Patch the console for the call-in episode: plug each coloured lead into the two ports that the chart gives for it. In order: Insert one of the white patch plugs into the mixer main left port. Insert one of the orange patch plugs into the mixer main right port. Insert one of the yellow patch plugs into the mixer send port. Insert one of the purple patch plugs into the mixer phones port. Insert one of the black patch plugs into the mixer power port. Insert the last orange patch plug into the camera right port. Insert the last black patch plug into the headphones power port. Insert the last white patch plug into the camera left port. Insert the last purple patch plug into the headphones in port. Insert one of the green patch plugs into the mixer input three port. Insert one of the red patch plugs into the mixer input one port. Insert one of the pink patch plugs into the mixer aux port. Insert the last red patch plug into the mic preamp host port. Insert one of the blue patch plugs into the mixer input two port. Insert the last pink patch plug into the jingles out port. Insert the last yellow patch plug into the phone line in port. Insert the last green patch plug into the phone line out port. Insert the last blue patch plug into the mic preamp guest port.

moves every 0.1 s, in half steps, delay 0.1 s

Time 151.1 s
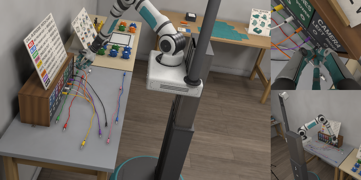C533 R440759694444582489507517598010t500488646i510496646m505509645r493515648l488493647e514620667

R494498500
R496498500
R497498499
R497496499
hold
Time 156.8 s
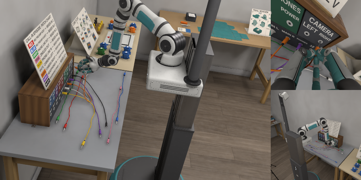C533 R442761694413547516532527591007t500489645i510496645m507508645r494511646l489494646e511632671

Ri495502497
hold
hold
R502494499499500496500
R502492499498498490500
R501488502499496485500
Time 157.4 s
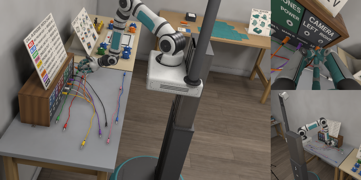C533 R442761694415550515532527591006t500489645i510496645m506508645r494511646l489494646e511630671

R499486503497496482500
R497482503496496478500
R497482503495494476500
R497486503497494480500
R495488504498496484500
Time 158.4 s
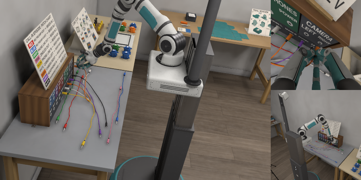C533 R440757695430571508533522592006t500489645i510496645m506508645r494511646l488494647e514619666

hold
hold
R492496501
R487496500
R484496502
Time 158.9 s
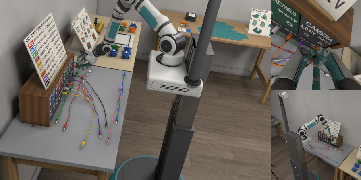C533 R439757695430571508533522592006t500489645i510496645m506508645r494511646l488494647e513619665

R484498502
R479496501
R475496503
R474496503
R473498502
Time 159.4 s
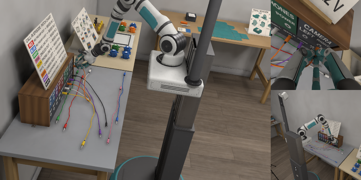C533 R437757695431572508533522592007t500489645i510497645m505508645r493512647l487495647e513619665

R473498502
hold
hold
hold
R494498500m498496497
R496498500t500498500i500500499m501500499r501496497l504502497
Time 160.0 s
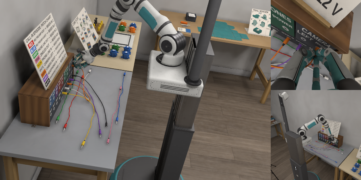C533 R435757695430571508533522592007t500489645i510497645m505508645r493512647l487495647e512620664

R497498499t500490501i509497501m506508501r495504499l494499499
Rt500486501i515495502m510513502r491510500l487497500
R500500500t500486501i514496502m509513502r490511500l486497500
R504502499r492510501l487497501
R506500498501498502500i507498501r496504500l495499500
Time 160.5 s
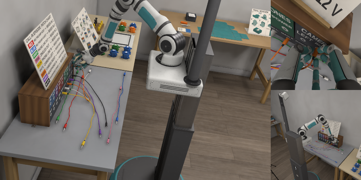C533 R435757695430571508533522592036t500474646i522493646m515521647r484522646l475492646e512620665

R506498498500496500500i506498501r499501500
R508500499i506498501l501500500
R508500499500498500500i505498501
R510500498500498500500
R510500498500498500500i499500500
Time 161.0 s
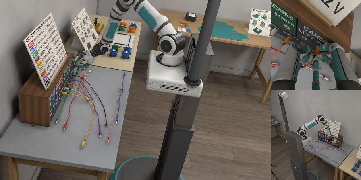C533 R436758695429571507531522593039t500473646i528491647m516522647r483523646l473491646e513620665

R508498499500498500500i498501500
hold
R502498499
hold
R502496499
R510486498
R520474497
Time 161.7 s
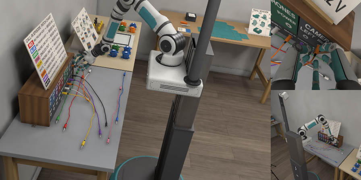C533 R437757695430571506530522593039t500473646i527491647m516522647r483523646l473491646e514619666

R531464491500496500500
R538458482500490500500
R546458468500482500500
R547464455499474498500
R544472445499468498500
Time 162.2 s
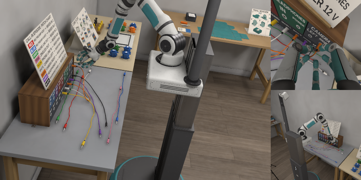C533 R445749691429571501523522595039t500473646i527492647m516522647r483523646l473491646e520611665

R540482442499464498500
R540492440499464498500
R540500440501464497500
R537508439501462497500
R537514439499462498500
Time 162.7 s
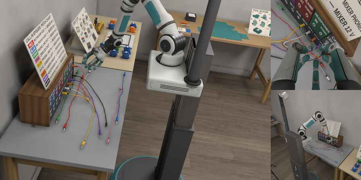C533 R457745674435572478490521597039t500473646i527492647m516523647r483523646l473491646e524605663

R537522439499464498500
R538528441501464497500
R539532439501462497500
R539532439499462498500
R538534441499464498500
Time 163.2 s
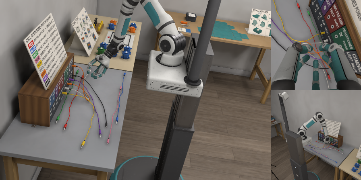C533 R467753657447574458458520589039t500473646i527492647m516523647r483523646l473491646e521609665

R538534441502464499500
R537534439502464499500
R537534439501464497500
R537534439501464497500
R537530439502464499500
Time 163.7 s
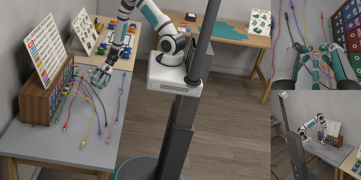C533 R477762641465575444432520570039t500473646i527492647m516523647r483523646l473491646e514616663

R539528439502464499500
R540526440502464499500
R538524441504464499500
R536522442504464499500
R534520443502468499500
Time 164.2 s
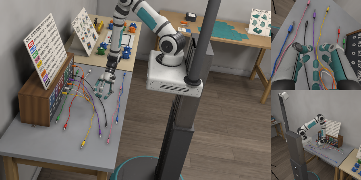C533 R486769626483576438414520547039t500473646i527492647m516523647r483523646l473491646e508620659

R532516450502470499500
R527512458502474499500
R523510464500478500500
R519508472500484500500
R515504482500488500500
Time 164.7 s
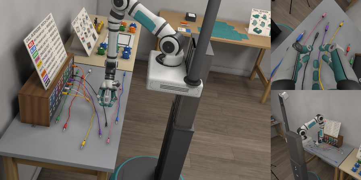C533 R494774613500577437405519524039t500473646i527492647m516523647r483523646l473491646e501624650

R509502490
hold
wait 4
R501498502
hold
hold
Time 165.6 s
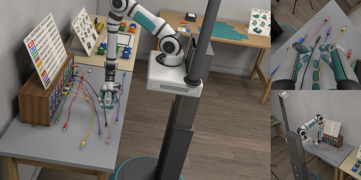C533 R496775611503577437404520519039t500473646i527492647m516523647r483523646l473491646e500624648

hold
R504500488
R505502475
R506502459498498501500
R505502451
R506502442
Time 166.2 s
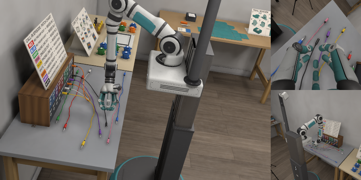C533 R497775604504577436404519518039t500473646i527492647m516523647r483523646l473491646e497625642

R506504436497500499500
R507508438496500500500
R505512449
R505518468
R503524486498500501500
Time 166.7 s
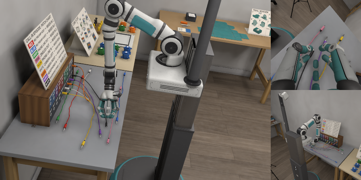C533 R498778589504576435404520517039t500473646i527492647m516523647r483523646l473491646e492629630

R502528495
R502528499
R503526501
R501522504
R503516503
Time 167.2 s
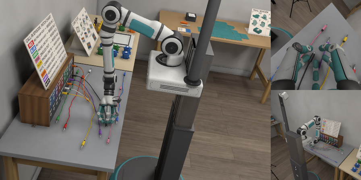C533 R498785588504575435404520517039t500473646i527492647m516523647r483523646l473491646e490636630

R501510502
hold
Rr500500501
hold
Rl499501501
Rt500501500i498501500m499498500r500500501l500501501
R501502502t500505500i494502500m497495500r502497500l504502500
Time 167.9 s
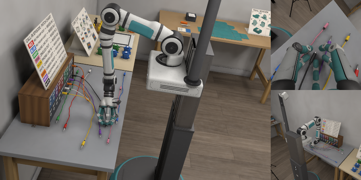C533 R498787588504576435404520517038t500473646i527492647m516522647r485521646l475491646e489638630

R501504504t500508500i491503500m495493500r504494500l507503500
R502504506t500510500i494502500m497495500r502496500
R502502506t500505500i494502499m496495499r502496500
R501502504t500504500i495501499m497496499r502496500l504502500
R501502504
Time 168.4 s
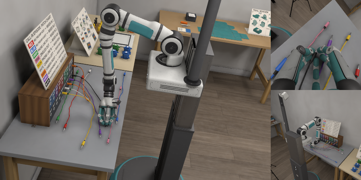C533 R497788589504576435404520517021t500482647i517495646m511515646r490516646l482493646e489639631

Rt500503498i496501498m498497498r501497498l503503498
Rt500507497i492503496m495493496r503493496l508505496
Rt500510495i488504493m492490493r506489493l512506493
Rl512506493
R501490502t500502499i496501498m498497498r502492497l506505496
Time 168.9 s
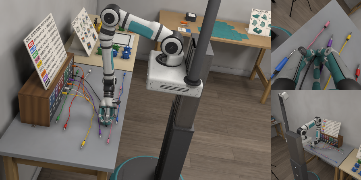C533 R497789589504576435404520517008t500489644i510497643m506509643r494514644l487493645e489639631

R501480502t500494503i506498504m504505504r496499503l497502502
R490470502500496500500l496503503
R479468501500492500500m503504503r496498502
R463478503500488500500r497497500l498504501
R455494504500486500500r498496499
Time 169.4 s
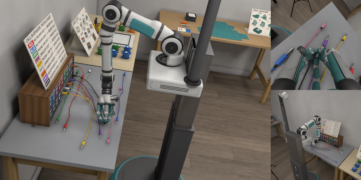C533 R493782589507576435403520512017t500484647i515495647m509513646r490516648l483493648e491633630

R460506502500488500500r499495499l501504499
R477510500498492501500l502505498
R490506502r500494498l503505498
hold
Rr500494497l503505497
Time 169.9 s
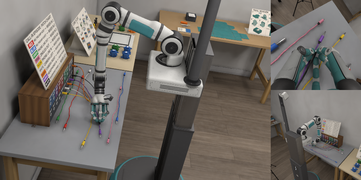C533 R486784590511575435402520506018t500484647i515495647m509513646r490515648l482494648e490636629

Rr500493497l504506497
hold
Rr500493497l504506497
hold
R503500501t500499500i501500500m501501500r499494497l503506497
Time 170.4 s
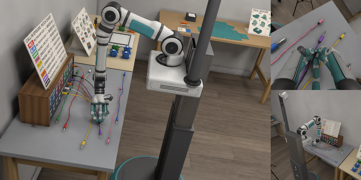C533 R487784590511575435402520506017t500484647i515495647m509513646r490515647l483494647e490636629

R502502499t500495500i505499500m503504500r496497497l499505497
R502504499t500492500i508497500m505507500r493501497l495504497
R502504499t500492500i508497500m505507500r492502497l493503497
R502504499r493502498l494503498
Rr495502499l495502499
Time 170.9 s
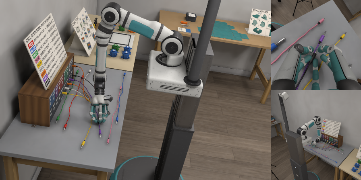C533 R487785589511575435402520506031t500476647i522493647m513519646r485518645l478495645e490637629

R502498499l497501500
Rr499501501l499500501
R502498499r501500501
R503500501r502500502l501499502
R501502504r503500501l502498501
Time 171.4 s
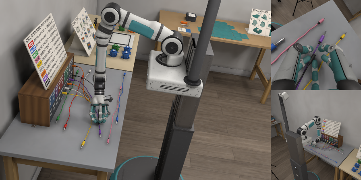C533 R487786589511575435402520506036t500475647i524492647m515521646r482520645l474495646e489637628

R501504504r503500501l502497501
R501506504
R501506504
R501504504
hold
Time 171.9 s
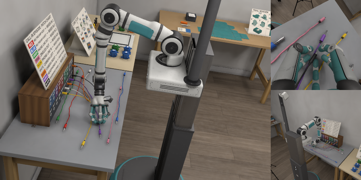C533 R486787589511575435402520506035t500475647i524492647m515521646r485520646l476492646e489639629

hold
R502502506503504501500t500501500i499501500l500501500
R502504510504508500500t500505500i495502500m498497500r502497500l504502500
R502504510504510500500t500508500i492503500m496494501r504494501l506503501
R501506508504510500500t500510500i490503500m494491500r505492501l508503501
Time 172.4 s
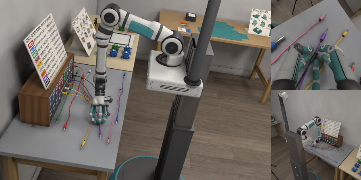C533 R486788591508577437403520511028t500479647i521493647m513519647r488518646l480493646e489638630

Rt500510500m493490500r502495501l502502501
R501504502t500505500i494502500m497495500r496502500l496501500
R503502501t500504499i495502499m497495499
Rt500504497i492503495m496494495r504490495l508506496
R503500501t500511492i483505488m490486488r510481490l518509490
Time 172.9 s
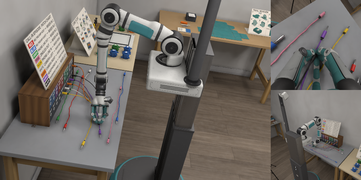C533 R486789591506578437403519514012t500488646i512496647m507510646r492516645l484492645e489638630

Rt500518487i475508479m485479480r516473481l528513481
Ri474509479r515474480l527513480
R503496501t500514490i475508480m488484485r513476481l524514482
Rt500513491r512476482
R503496501
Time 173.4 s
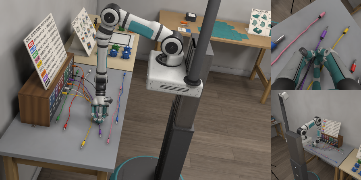C533 R486789592506578437403519514003t500492643i511496646m505506642r495513645l488492645e489638630

R503494501i475509480
R503492501
R503488501
R500484500
R500478500l523515483
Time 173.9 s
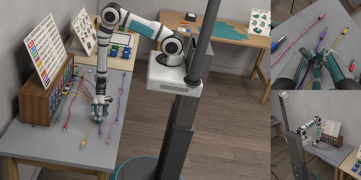C533 R486787592507578437403519514003t500492643i511496646m505506642r495513645l488492645e490637630

R503474501
R503472501
R501472502
R503482501500500500500
hold
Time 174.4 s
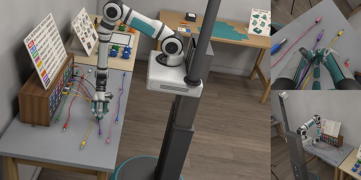C533 R486781591506578437403519514003t500492643i511496646m505506642r495513645l488492645e492631630

hold
Rm489484486r511475482l522516482
R501498502500502500500
R500490506500506500500
R498480511498512501500
R495472517498516501500
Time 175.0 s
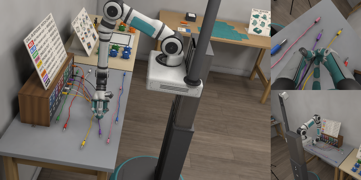C533 R486779592505578437403519517003t500492643i511496646m505506642r495513645l488492645e492630630

R492466520498520501500
R490458525496526500500
R490452529496530500500
R489448534496534501500
R488448536496536501500i474509479r511474481l522517482
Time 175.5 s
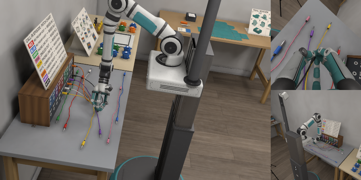C533 R482769598490576436410520538003t500492643i511496646m505506642r495513645l488492645e497621636

R485452540496536501500
R483456545496536501500
R482460549498538501500
R481464552498538501500
R482468554498536501500i474510478m489483485r511474480l522518481
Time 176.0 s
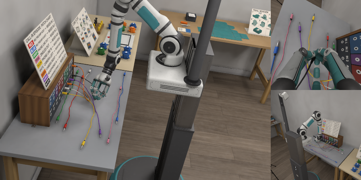C533 R477757610468574441428521566003t500492643i511496646m505506642r495513645l488492645e507610643

R479472559500536500500
R478474561500536500500t501513491i473510477m489482484r511473479l523519480
R478476561501536502500
R478476561501538502500t501514490i472511475m488481483r512472477l524519479
R477476560500538500500t501514490i471511475r512471477l525519478
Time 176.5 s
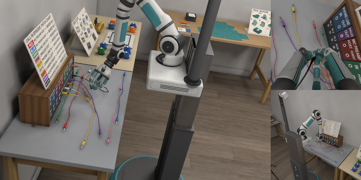C533 R470750626450574455454521586003t500492643i511496645m505506642r495513645l488492645e515604648

R476478562500538500500t501515490i471511474m488480482r512471476
R474480561500536500500t501515490l525520478
R470482562501536502500
R467488561501538502500
R464494563501538502500
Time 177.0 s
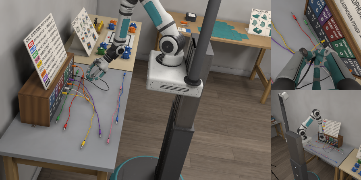C533 R461745645436573476489521597002t500493643i511496645m505506642r495513645l488493645e520600649

R456500561500536504500
R446508563500536504500
R442516562500536504500
R439524555502532506500
R438532546502528506500t501514490i470511473r512470476
